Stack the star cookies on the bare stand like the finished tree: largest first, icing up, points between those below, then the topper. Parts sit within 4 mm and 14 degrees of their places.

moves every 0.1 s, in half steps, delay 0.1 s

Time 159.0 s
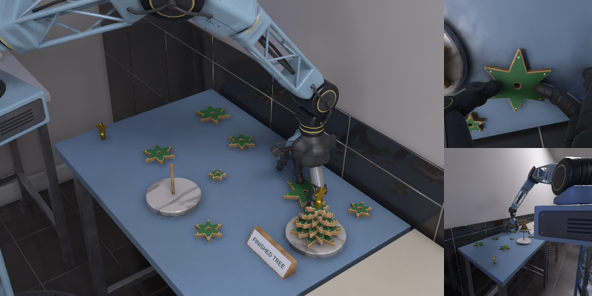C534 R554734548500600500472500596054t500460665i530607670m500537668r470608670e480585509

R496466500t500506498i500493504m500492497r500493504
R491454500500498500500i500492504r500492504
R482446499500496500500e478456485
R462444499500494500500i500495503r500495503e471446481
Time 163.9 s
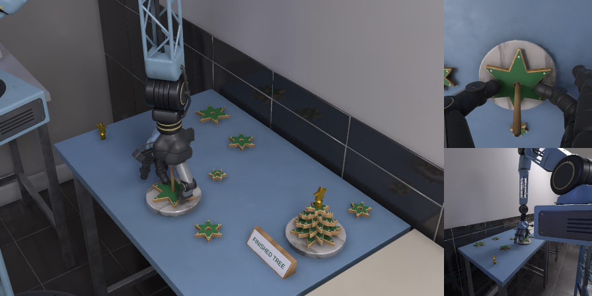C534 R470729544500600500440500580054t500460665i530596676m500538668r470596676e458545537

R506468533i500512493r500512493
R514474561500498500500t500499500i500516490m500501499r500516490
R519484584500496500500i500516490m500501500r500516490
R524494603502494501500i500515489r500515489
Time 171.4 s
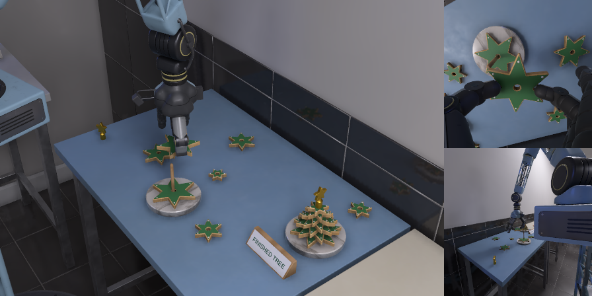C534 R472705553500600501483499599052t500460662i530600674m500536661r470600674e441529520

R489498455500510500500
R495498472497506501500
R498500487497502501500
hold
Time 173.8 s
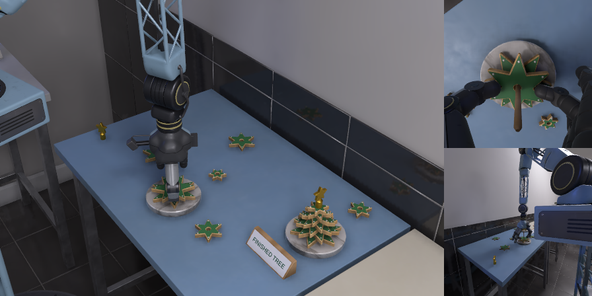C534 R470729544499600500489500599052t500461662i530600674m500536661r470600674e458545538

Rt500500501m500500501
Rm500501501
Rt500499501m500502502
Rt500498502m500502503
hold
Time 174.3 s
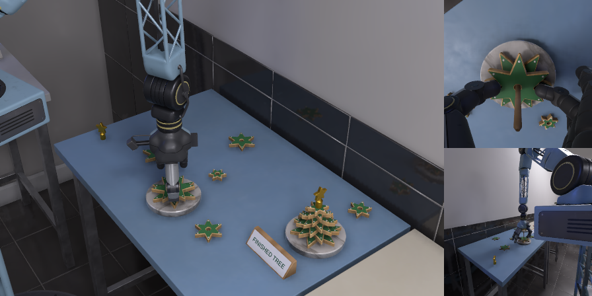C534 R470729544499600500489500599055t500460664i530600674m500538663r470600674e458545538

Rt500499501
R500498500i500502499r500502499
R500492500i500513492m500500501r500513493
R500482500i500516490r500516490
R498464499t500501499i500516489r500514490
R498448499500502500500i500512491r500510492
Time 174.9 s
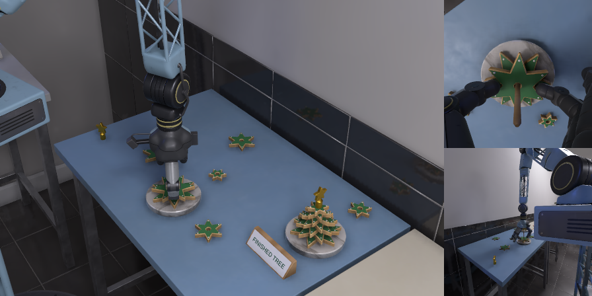C534 R470726544500600500489500599056t500459665i530613666m500539666r470613666e455542534

R499432502500508500500t500500499i500508493r500512490
R499426506500512500500t500500499i500505496r500509492
R496430516500510500500
R491442527502510501500i500502499r500504496
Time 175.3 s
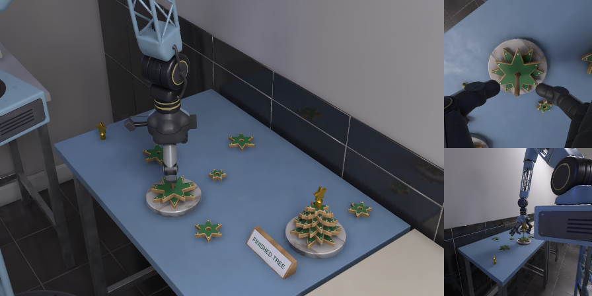C534 R470712545500600499494501600056t500460664i530624658m500539666r470621660e443531524

R486462545502510501500r500503497
R483482559499510502500r500503497e488490525
R479504573499510502500r500503497e507504548
R478518579500512500500i500501499r500503497e518512565
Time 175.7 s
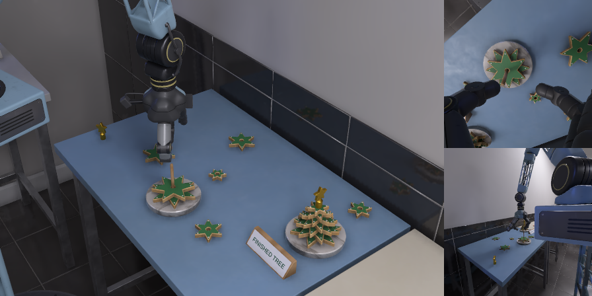C534 R467705553500600500501500600055t500460663i530624658m500539666r470619662e439527526

R476532583502514501500r500503497e526522579
R474544591502516501500r500503497e532534585
R474556591500516500500i500502498r500503497e538546588
R475562585501514498500e537550592
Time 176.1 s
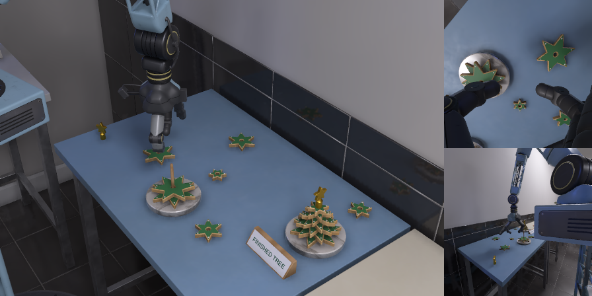C534 R462713573499600500512500599055t500460663i530623659m500539666r470617664e446534546

R476560574501514498500r500505496e527548598
R481556563502512501500e510542604
R486552549500510500500r500506495e498540605
R490550538501508498500r500505496e492538599
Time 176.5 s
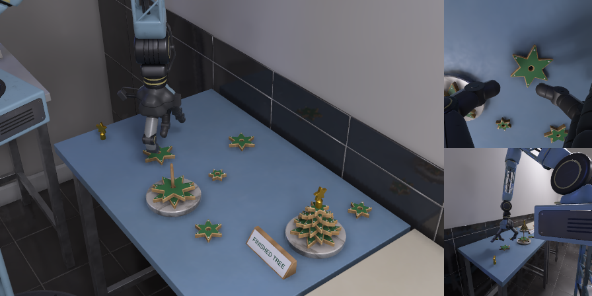C534 R457724586499600500521501598055t500460663i530623659m500539666r470619662e450542561

R492546526501506498500r500504496e490536586
R498540512e491532573
R501530503
R501520498
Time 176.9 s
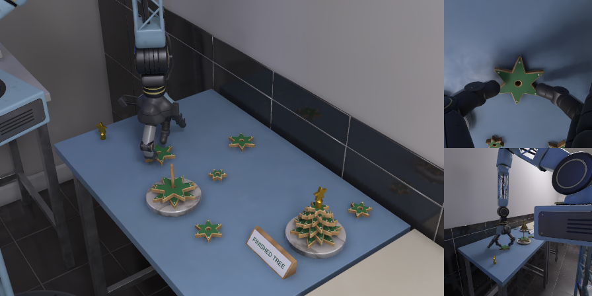C534 R456735592499600500525500597055t500460663i530623659m500539666r470624658e449551581

R500510500
hold
hold
hold
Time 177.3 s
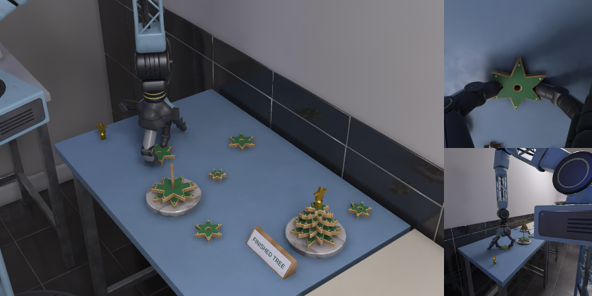C534 R456737592500600500525500597055t500460663i530623659m500539666r470624657e448552584

Rt500503495i500502498m500496495
Rt500505495m500495495
Rm500495496
Rm500496498
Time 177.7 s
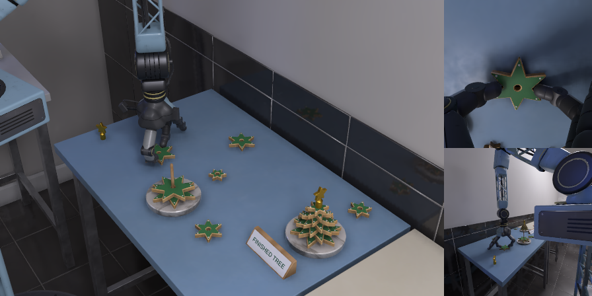C534 R456737592500600500525500597048t500463659i530622660m500534661r470624657e448552584

Rt500501500m500501500
Rt500499504i500502498m500497499r500498502
Rt500501504i500498502m500495499r500493506
Ri500494505r500493506
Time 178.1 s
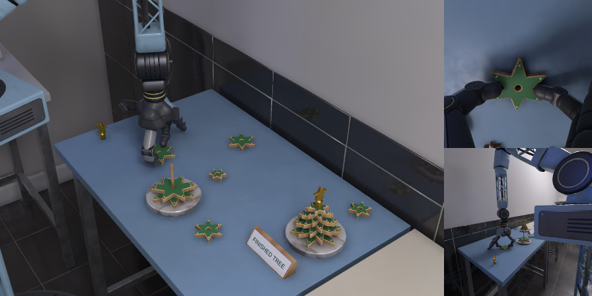C534 R456737592500600500525500597049t500462660i530621660m500534661r470623658e448552584

Rt500503499i500493505m500495498r500492506
Rt500504498i500494505r500492506
Rt500504497i500497502m500496498r500492506
Rr500492505
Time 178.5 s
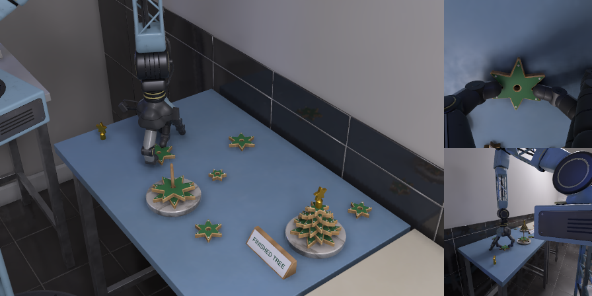C534 R456737592500600500525500597048t500462661i530611668m500534661r470612667e448552584

R500496500t500503498i500500499r500492505
R500492500
R499480497r500493504
R500466496
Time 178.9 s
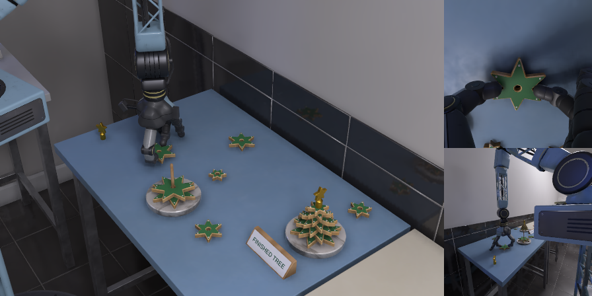C534 R456736592500600500525500597048t500462661i530606672m500534661r470605671e448552583

R503452486500502500500
R509444473500504500500
R514436455500506500500e499450389
R517432438502508501500e488446387
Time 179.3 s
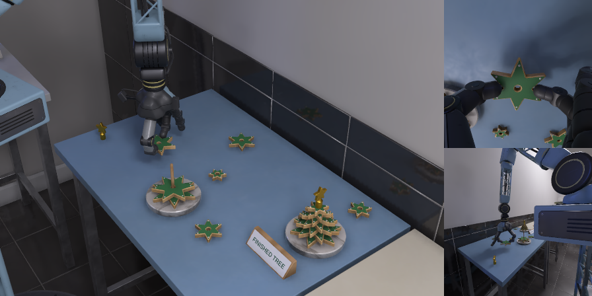C534 R458724586500600500527500596048t500462661i530605672m500534661r470601673e448541564

R522432425501508503500e476444392
R524434417499508502500e468448399
R525442411499508502500e464454406
R526450405500508500500e464460418
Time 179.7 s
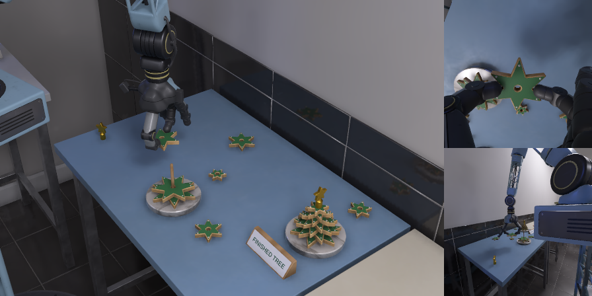C534 R463710570500600500533500594048t500462661i530605672m500534661r470601673e441530543

R529460404500508500500e470470423
R530472407500508500500e479480424
R526484414499508502500
R520494428499506502500
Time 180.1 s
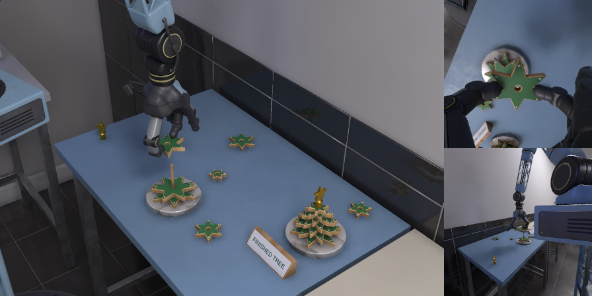C534 R468704552500600501537499593048t500462661i530605672m500534661r470601673e437526531

R515504453
R507514476498502499500
R502514492498502499500
hold
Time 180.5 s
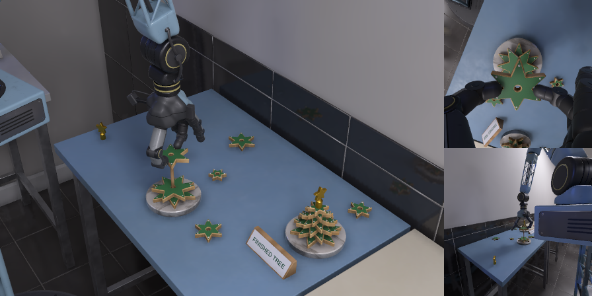C534 R470705544499600500540500592048t500462661i530605672m500534661r470601673e438526522

hold
hold
R500510500
R500520500
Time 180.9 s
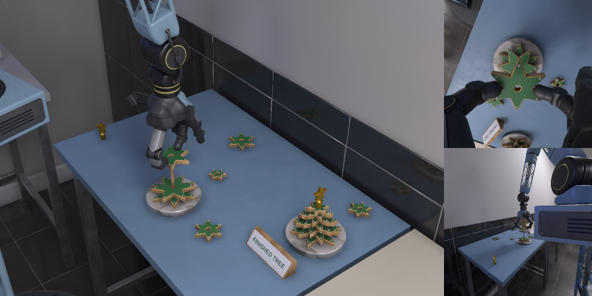C534 R470706544500600500540500592048t500462660i530605672m500534661r470601673e439527524

R500526500
R499528502
R499534502
R500542500
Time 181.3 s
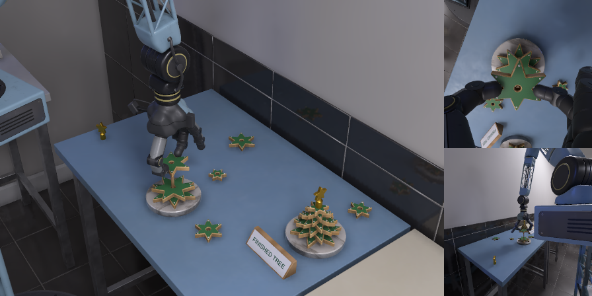C534 R470712544499600500540500592048t500462660i530605672m500534661r470601673e445532528

R500546500
R500548500
R500546500
R500544500
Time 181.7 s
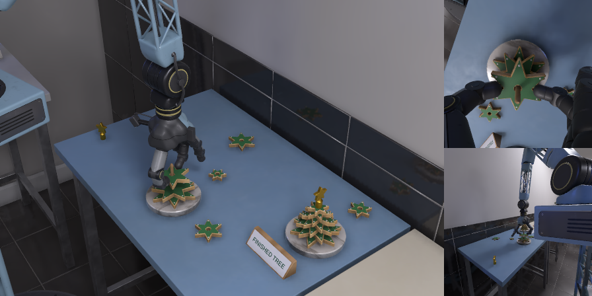C534 R470722544499600500540500592048t500462660i530605672m500534661r470601673e453539534

R500532500
R500518500
hold
hold
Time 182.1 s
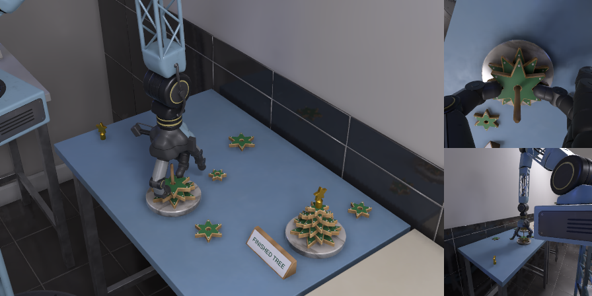C534 R470727544499600500540500592048t500462661i530605672m500534660r470601673e456543538

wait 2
Rt500502499i500503498m500498499
Rt500501500i500501500m500499500
Rt500499501m500501500
Rt500499502m500501501
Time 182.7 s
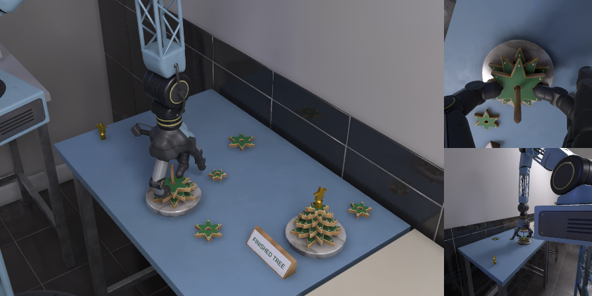C534 R470727544500600500540500592048t500462661i530605672m500534660r470601673e456543538

R500496500t500498503i500499500m500502502
R500488500t500499502i500500501r500502499
R500472500500498500500t500500499i500509494m500502502r500511494
R498452499500496500500i500512491r500516490
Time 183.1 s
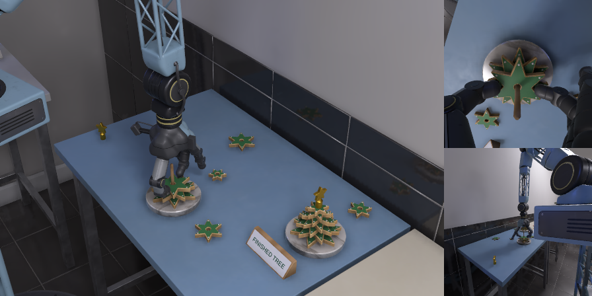C534 R470724544499600500540500592052t500461663i530606671m500537662r470605672e454541536

R502436504500490500500i500513490r500515490
R507426511500482500500i500509493r500511491
R517432526500478500500i500506495r500508493
R529448542502476501500i500513490
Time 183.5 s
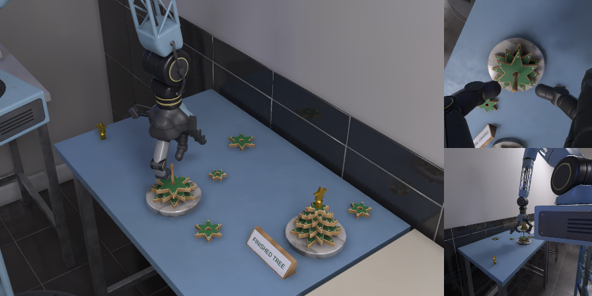C534 R472710546500600500529500596053t500461661i530613667m500537663r470619662e443530527

R542472560502474501500
R554492574502472501500
R561508587500470500500i500505496
R564516594500468500500i500504497
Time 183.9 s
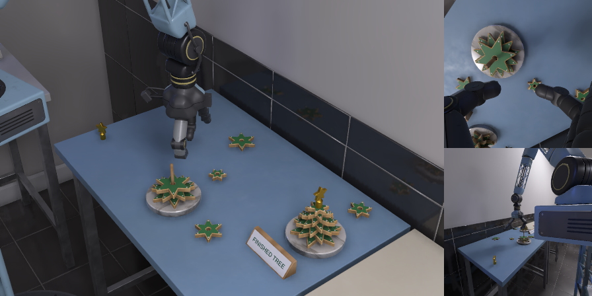C534 R482707561500600500510500600053t500461661i530623659m500537663r470619662e446533528

R564522594500466500500i500502498e555550524
R563528591500466500500r500505496
R563536588503466499500
R562542590503466499500i500502498r500505496
